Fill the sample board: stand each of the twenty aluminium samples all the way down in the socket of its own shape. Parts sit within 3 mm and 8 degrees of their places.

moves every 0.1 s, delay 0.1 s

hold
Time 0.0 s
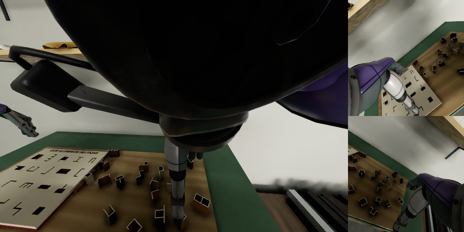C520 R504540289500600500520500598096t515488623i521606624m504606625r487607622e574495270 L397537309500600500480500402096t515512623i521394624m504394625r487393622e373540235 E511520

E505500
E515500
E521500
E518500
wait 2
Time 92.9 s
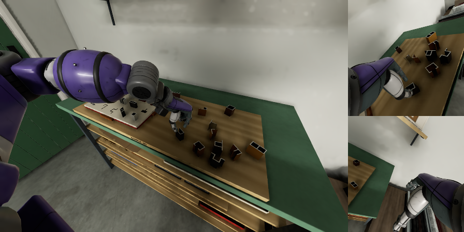C540 R605505249500600500567500574096t515488623i521606624m504606625r487607622e612509183 L506576327500600500416500447015t515474625i515432626m506456574r490460566e410523310 E527540

hold
hold
L500503500
L499507500
L499512500
L500514500
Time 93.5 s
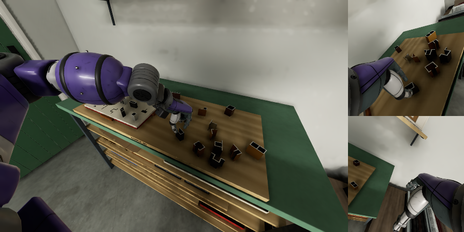C540 R605505249500600500567500574096t515488623i521606624m504606625r487607622e612509183 L506578327500600500416500447015t515474625i515432626m506456574r490460566e410524310 E527540

L500513500
L500510500t500498500i500502500
L500506500t500494500i500506500
L500504500i500506500
Lt500495500i500506500
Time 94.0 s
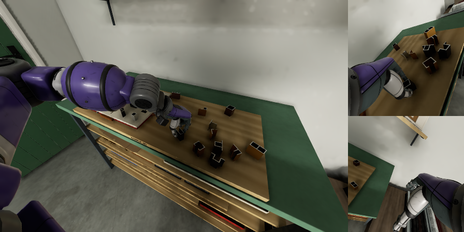C540 R605505249500600500567500574096t515488623i521606624m504606625r487607622e612509183 L506583327500600500416500447009t515470625i515436626m506456574r490460566e410526310 E527540

Lt500495500i501506500
Lt501496499i501505499m500500499
Lt501494498i501507498m500500497r500500497
Li501506497
L500497500t500491498i501508498m500500497r500500497
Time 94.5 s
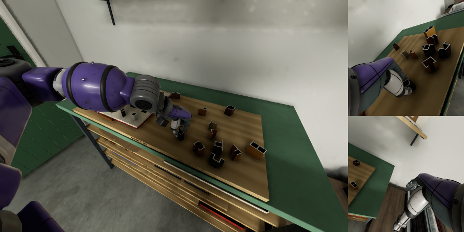C540 R605505249500600500567500574096t515488623i521606624m504606625r487607622e612509183 L506584327500600500416500446006t515468625i516439626m506456573r490460564e410526310 E527540

L500492500m500500497r500500497
L500484500m500500497
L500477500
L500474500t501492498m500500497r500499498
L500474500
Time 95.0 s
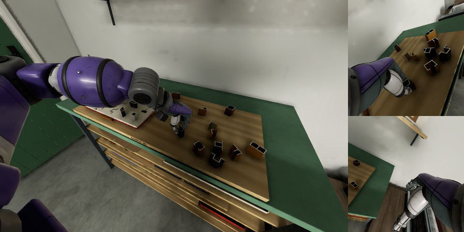C540 R605505249500600500567500574096t515488623i521606624m504606625r487607622e612509183 L506576327500600500416500447005t515468625i516439626m506456569r490460561e410524310 E527540

L500482500
hold
hold
hold
hold
L499495504500497500500
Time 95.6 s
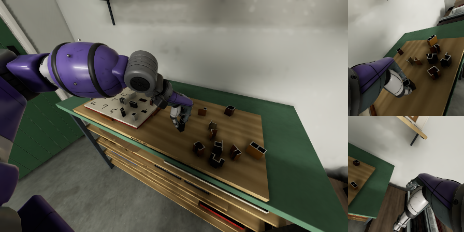C540 R605505249500600500567500574096t515488623i521606624m504606625r487607622e612509183 L506571327500600500416500446005t515468625i516439626m507456567r490459559e410522310 E527540

L497491510500492500500
L492489524501480500500e502491500
L487492537501469500500
L483495547500460500500
L481499554500454500500
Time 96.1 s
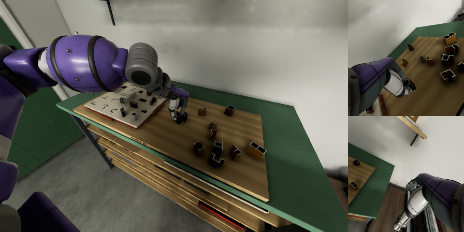C540 R605505249500600500567500574096t515488623i521606624m504606625r487607622e612509183 L502567339500600500437500422005t515468625i516439626m507456567r490459559e411520311 E527540

L480500556501452500500
L480500557502451500500e528494514
L481500556501452500500e534492515
L480500558501450500500e540494516
L480501557501451501500e545499516
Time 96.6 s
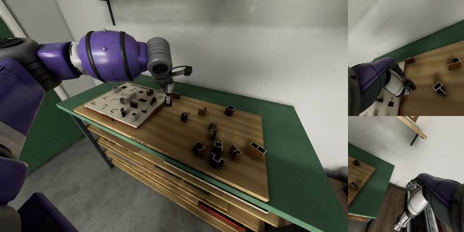C540 R605505249500600500567500574096t515488623i521606624m504606625r487607622e612509183 L492567367501600500516500401005t515468625i516439626m507456567r490459559e426517317 E527540

L480500556501452501500e551501515
L483501548501459501500e551502512
L486503540501465501500e550503508
L488504534501470501500
L490511528501475501500
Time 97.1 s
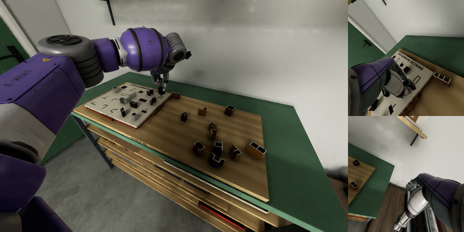C540 R605505249500600500567500574096t515488623i521606624m504606625r487607622e612509183 L483567392500600500578501437005t515468625i516439626m507456567r490459559e451519323 E527540

L493521523501481501500
L496523514501489501500
L499519505
L500512501
L500507500
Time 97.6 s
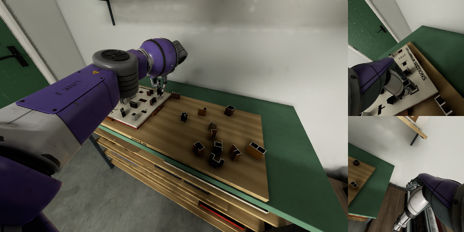C540 R605505249500600500567500574096t515488623i521606624m504606625r487607622e612509183 L480576399499600501591502458005t515468625i516439626m507456567r490459559e465526323 E527540

Lt502492498
hold
hold
L500503500
L500505500
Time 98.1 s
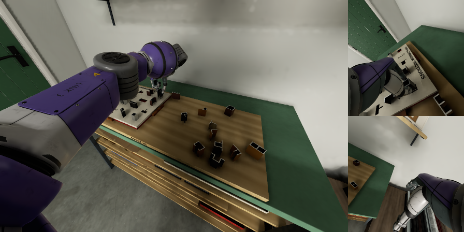C540 R605505249500600500567500574096t515488623i521606624m504606625r487607622e612509183 L480577399499600501590502457005t516468625i516439626m507456567r490459559e465526323 E527540

L500506500
L500505500
L500505500
L500504500
L500505500
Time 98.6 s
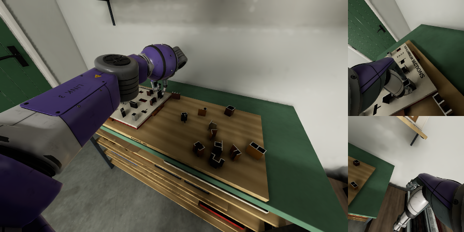C540 R605505249500600500567500574096t515488623i521606624m504606625r487607622e612509183 L480580399498600501590502457005t516468625i516439626m507456567r490459559e465528323 E527540

L500505500
L500505500
L500504500
hold
hold
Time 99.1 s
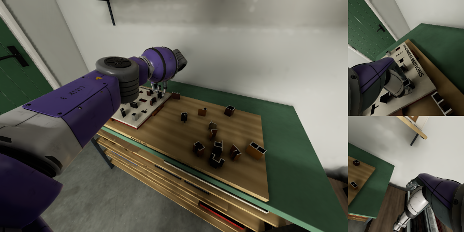C540 R605505249500600500567500574096t515488623i521606624m504606625r487607622e612509183 L480582400498600501590502457005t516468625i516439626m507456567r490459559e465529323 E527540

L500502500t501494498i501507498
Lt500498500i500502500
Lt500501500i500499500
Lt500501500i500499500
Lt500502500i500498500
Lt500502500i500498500
Lt500505500i499494500m500500501r500500501
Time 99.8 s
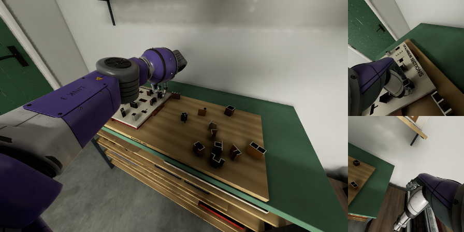C540 R605505249500600500567500574096t515488623i521606624m504606625r487607622e612509183 L480582399499600501590502457009t515470625i516437627m507456567r490459559e465529323 E527540

L500495500t500504499i499495499m500501503r500501504
L500487500t500502499i500497499m500500505r500501505
L505479498500503500500i500500499m500500505r500501505
L512474494500508500500i500500499m500501503
L525478485500518500500t500501500i500499500m500500502
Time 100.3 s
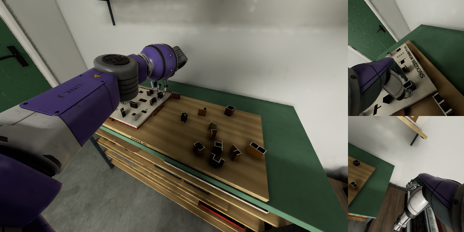C540 R605505249500600500567500574096t515488623i521606624m504606625r487607622e612509183 L481576399498600501589502455014t515474624i515433625m507457572r490460565e463525323 E527540

L539487475500529499500m500500502r500500501e470483502
L551495468499537499500e472486499
L555499466499540500500e483491499
L557500465499541500500e491495499
L559500464499542500500e496496499
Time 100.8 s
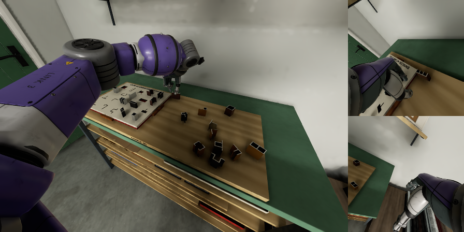C540 R605505249500600500567500574096t515488623i521606624m504606625r487607622e612509183 L504571385499600502551502414015t515474624i515431625m507457574r490460566e452519323 E527540

L557501465498541500500e501500500
L557501465498541499500e505501500
L551504469499537499500e507502500
L543508474499531499500
L529512483499521500500
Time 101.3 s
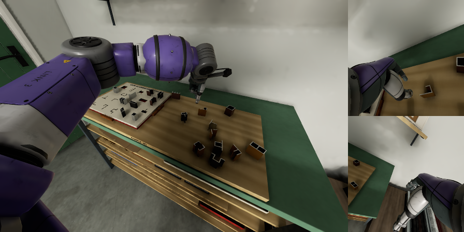C540 R605505249500600500567500574096t515488623i521606624m504606625r487607622e612509183 L531572368500600501484501401015t515474624i515431626m507457574r490460566e455519323 E527540

L515513491500511500500
L506510497500504499500
hold
hold
L500500501500500500500
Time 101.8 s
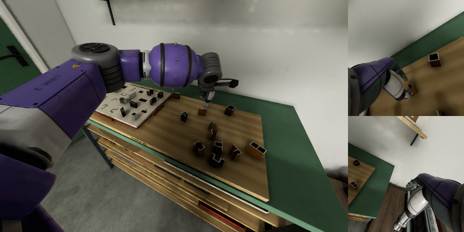C540 R605505249500600500567500574096t515488623i521606624m504606625r487607622e612509183 L537576364500600500470500405015t515474624i515431626m507457574r490460566e456522323 E527540

hold
L500500500
L499502500
L499506500
L500511500
L500514500
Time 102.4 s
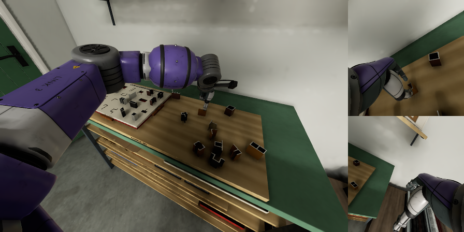C540 R605505249500600500567500574096t515488623i521606624m504606625r487607622e612509183 L537579364500600500470500405015t515474624i515431626m507457574r490460566e456523323 E527540

L500514500
L499511500i500501500
L500506500t500496500i500505500
L500503500
L500502500t500496500i500505500
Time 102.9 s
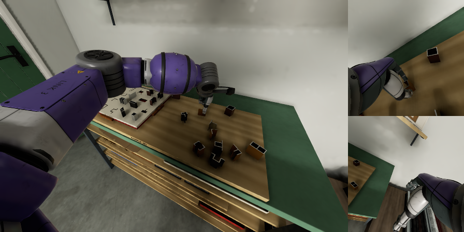C540 R605505249500600500567500574096t515488623i521606624m504606625r487607622e612509183 L537583364500600500470500405011t515472624i515435626m507457574r490460566e456525323 E527540

L500501500t500497500i500506500
Lt500497500
Lt500499500i500502499
Lt500495499i501506498m500500498r500500498
L500498500m500500497r500500497
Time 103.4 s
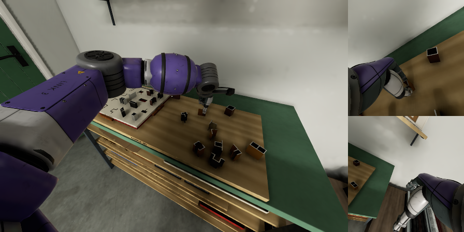C540 R605505249500600500567500574096t515488623i521606624m504606625r487607622e612509183 L537583364500600500470500405008t515470624i515438625m507457574r490460566e456525323 E527540

L500493500t500494498i501506498m500500497r500500497
L500485500m500500497r500500497e499488499
L500477500m500500497r500500497e500487499
L500473500m500500497e501486499
L500474500
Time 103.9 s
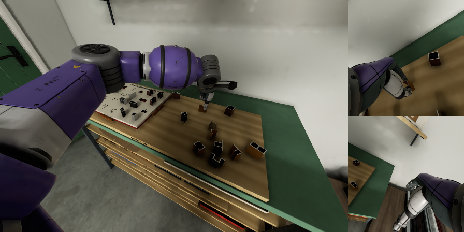C540 R605505249500600500567500574096t515488623i521606624m504606625r487607622e612509183 L537575364500600500470500405008t515470624i516439625m507457569r490460561e456521323 E527540

L500482500i501505499m500499498r500499499
hold
hold
hold
L500500500
hold
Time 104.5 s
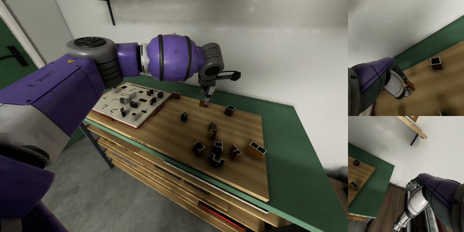C540 R605505249500600500567500574096t515488623i521606624m504606625r487607622e612509183 L537571364500600500470500405008t515470624i516439625m507455567r490459560e456519323 E527540

L496497500500499500500
L490492501500497500500
L474489503500492500500
L455491505500486500500
L439494507500480500500e459496496
L430498508500477500500t501494499m500500499r500499499e455496493
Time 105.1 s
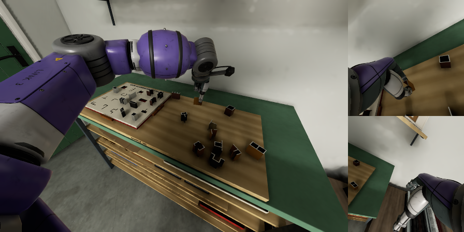C540 R605505249500600500567500574096t515488623i521606624m504606625r487607622e612509183 L524567366500600500484500401008t515470624i516439625m507455567r490459560e443517322 E527540

L426500507500476501500e453499490
L426500507500477501500e456501488
L426500508499477501500e457504486
L425500508499476500500e459505484
L425500508500476501500e463505483
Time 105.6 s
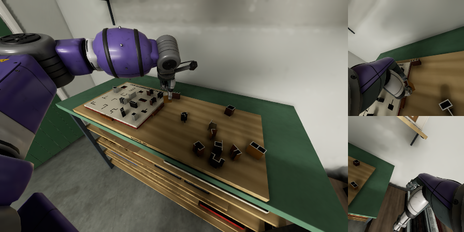C540 R605505249500600500567500574096t515488623i521606624m504606625r487607622e612509183 L487566370500600500525500403008t515470624i516439626m507455566r490458559e420518315 E527540

L426501508500476501500e466505482
L425500508500476501500
L425500508500476501500
L427500507500477501500
L426500508500476501500
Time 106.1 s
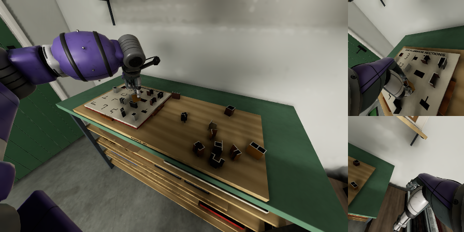C540 R605505249500600500567500574096t515488623i521606624m504606625r487607622e612509183 L449567374499600500562500422008t515470624i516439626m507455566r490458559e404522306 E527540

L426501508500476501500
L427502508500476501500e486504486
L437508506500480500500e490502490
L452517505500485500500
L472522503500491501500
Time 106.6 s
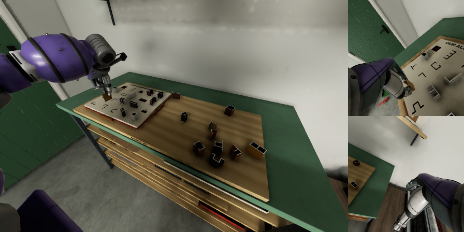C540 R605505249500600500567500574096t515488623i521606624m504606625r487607622e612509183 L413569377500600499588500452008t515470624i516438626m507455566r490458559e397524299 E527540

L489521502
L498514501
L501507500
L501503500t502494499
hold
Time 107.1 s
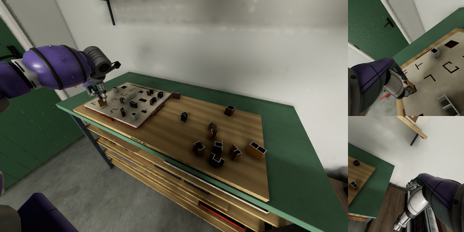C540 R605505249500600500567500574096t515488623i521606624m504606625r487607622e612509183 L408576378499600499590501457008t515470624i516438626m507455566r490458559e397526299 E527540

hold
hold
hold
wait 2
L501499500
hold
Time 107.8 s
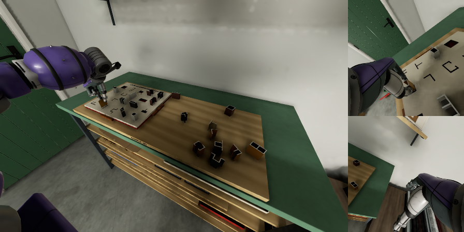C540 R605505249500600500567500574096t515488623i521606624m504606625r487607622e612509183 L408577378499600499590501457008t517469624i516438626m507455566r490458559e397526299 E527540

hold
hold
L499503500499503499500
L499505499499506498500
L498505499499505499500
L499504499
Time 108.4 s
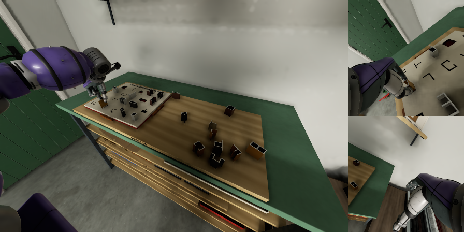C540 R605505249500600500567500574096t515488623i521606624m504606625r487607622e612509183 L408578377500600498588499452008t517469624i516438626m507455566r490458559e396527298 E527540

L500504500t499495498
L500505500
L500505500
L500505500
L501505500
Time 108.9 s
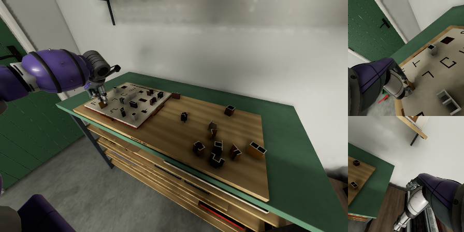C540 R605505249500600500567500574096t515488623i521606624m504606625r487607622e612509183 L408580377500600498587499451008t516470624i516438626m507455566r490458559e396527298 E527540

L501504500
L500503500
hold
L500500500
hold
Lt500496499i500505499
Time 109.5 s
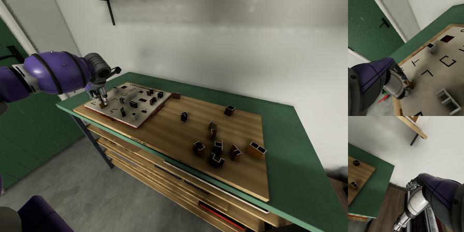C540 R605505249500600500567500574096t515488623i521606624m504606625r487607622e612509183 L408581378500600498587499451010t516471624i516437626m507455566r490458559e396527298 E527540

L500501500t500499500i500502500
Lt500501500i500499500
Lt500501500i500499500
L500501500t500502500i500498500
Lt500503500i500498500
Lt500503500i500497500
Lt500501500i500496499m500500502r500501503
L500495500r500501505
L500487500r500501505
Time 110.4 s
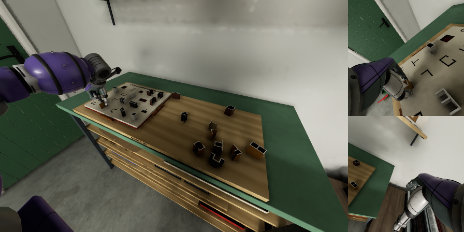C540 R605505249500600500567500574096t515488623i521606624m504606625r487607622e612509183 L408582377500600498587499451014t515474624i516433625m507456567r490459560e396527298 E527540

L506478496t500501500m499500505r500501504
L515475490500501500500t500502500i500498500m499500505
L531478481m500501504
L546488471500502500500m500500502
L557495464e507494504
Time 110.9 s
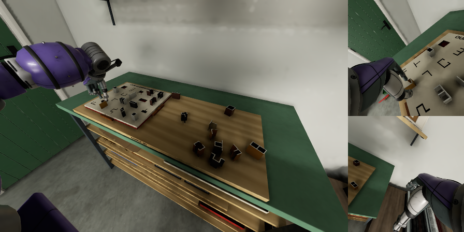C540 R605505249500600500567500574096t515488623i521606624m504606625r487607622e612509183 L417571372500600499587499450017t515475624i516430625m506456573r490460565e395526298 E527540

L561499462499502500500m500500501
L561500462499502500500
L562501461499502500500
L561501461e527489522
L562501461499502499500e534482524
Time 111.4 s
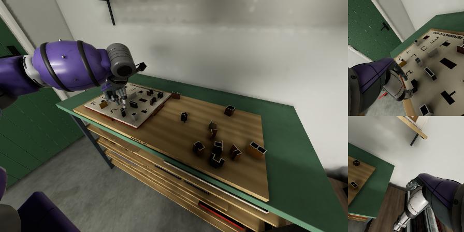C540 R605505249500600500567500574096t515488623i521606624m504606625r487607622e612509183 L447571353500600499585500447017t515475624i516430625m506456574r490460565e404522306 E527540

L562501461500502499500e542473524
L561501462500502500500e550467523
L561500462499502500500e558465520
L560500462499502500500e562469516
L560501461e568470510
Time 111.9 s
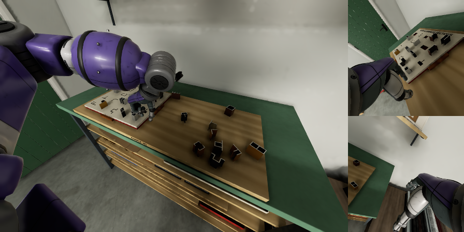C540 R605505249500600500567500574096t515488623i521606624m504606625r487607622e612509183 L478571333500600500583500444017t515475624i516430625m506456574r490460565e430507317 E527540

L561500461499502499500e571476505
L562500461e574476497
L562501461499502499500e573481491
L562501461500502499500e574481482
L561501462e569489479
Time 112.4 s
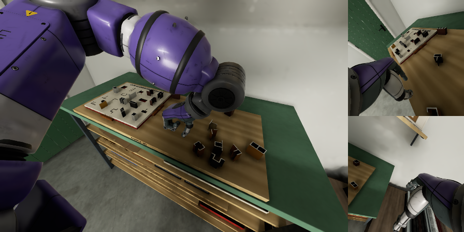C540 R605505249500600500567500574096t515488623i521606624m504606625r487607622e612509183 L509571313500600500581500441017t515475624i516430625m506456574r490460565e468495314 E527540

L554503466500501500500e560499480
L546508470499502500500e550507483
L532511480e534507487
L517513490e519505492
L506510496500500499500e508502496
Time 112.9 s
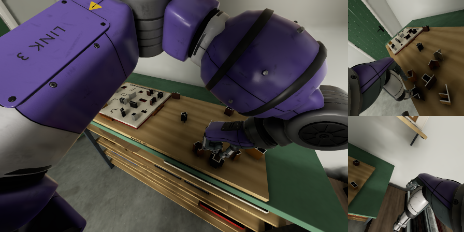C540 R605505249500600500567500574096t515488623i521606624m504606625r487607622e612509183 L532574299499600500580501439017t515475624i516430625m506456574r490460565e490497306 E527540

hold
hold
L500501500
L500505499e503496496
L500510499500501499500e505493493
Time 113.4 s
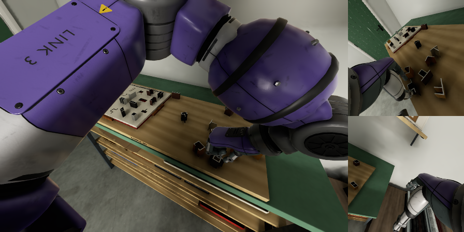C540 R605505249500600500567500574096t515488623i521606624m504606625r487607622e612509183 L533576298500600500580500440017t515475624i516430625m506456574r490460565e491497305 E527540

L500513499e507494492
L500514499e508497493
L500512500e507500495
L500508500t500499500e505500496
L500505500t500497500i500503500e503499497
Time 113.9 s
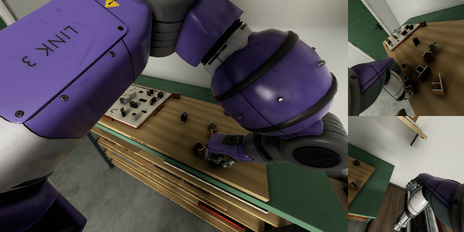C540 R605505249500600500567500574096t515488623i521606624m504606625r487607622e612509183 L533583298501600500579499439017t515475624i516430625m506456574r490460565e495495302 E527540

L500503500
Lt499497500i499503500
Lt499497500i499503500
Li500503500
Lt500497500i500504500
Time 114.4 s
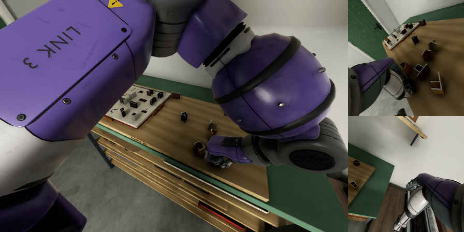C540 R605505249500600500567500574096t515488623i521606624m504606625r487607622e612509183 L533584298501600500579499439011t515471624i515434625m506456574r490460565e495495301 E527540

Li500504500
Lt501501500i500501500
L500499500t501496499i501504499m500500499r500500499
L500496500m500500497r500500497
L500492500t500494499i500505499e496502504
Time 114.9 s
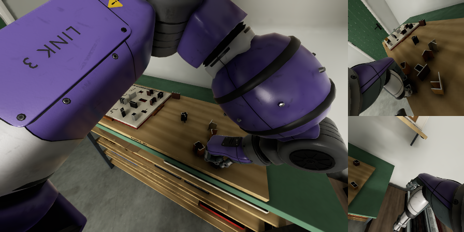C540 R605505249500600500567500574096t515488623i521606624m504606625r487607622e612509183 L533584298501600500579499439009t515470624i516436625m506456573r490460565e495495301 E527540

L500485500m500500497r500500497e493502506
L499478500m500500497r500500497e491496504
L499474500m500500497
L500475500m500500497r500499498
L500483500
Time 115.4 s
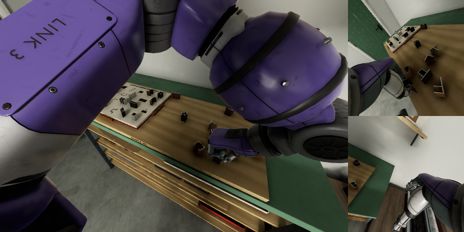C540 R605505249500600500567500574096t515488623i521606624m504606625r487607622e612509183 L533574298501600500579499439009t515470624i515436625m507456568r490460560e490492303 E527540

hold
L500499500
hold
hold
L497496502500501500500
L491491506500503500500
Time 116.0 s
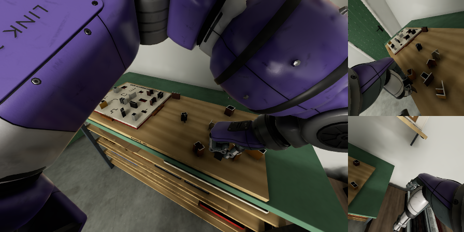C540 R605505249500600500567500574096t515488623i521606624m504606625r487607622e612509183 L533571298501600500579499439009t515470624i515436625m507456567r490459559e489491303 E527540

L476489515500509500500
L459491525500515500500e449496520
L446495534501519500500e431503526
L440498539501521500500e418506522
L437500540501523500500e407515517
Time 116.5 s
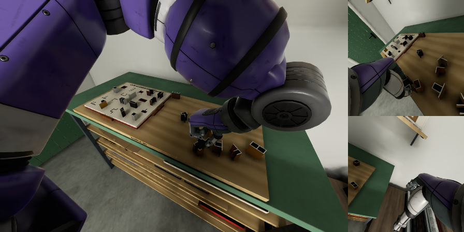C540 R605505249500600500567500574096t515488623i521606624m504606625r487607622e612509183 L515567309501600500563500423009t515469624i515436625m507456567r490459559e462489312 E527540

L436501539500524500500e398528509
L437500538500523500500e396540497
L438501539501522500500e397545481
L438501539501522500500e402558467
L438500539501522500500e414564455
